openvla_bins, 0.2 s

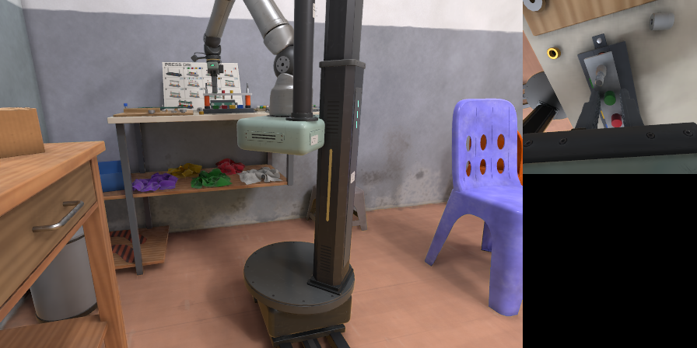R -219 -396 1369, 1 96 27, -6 -27 96, 27. Base. Camera 876, -1 -97 -26

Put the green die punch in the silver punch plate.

128 127 128 128 128 128 62 128 128 128
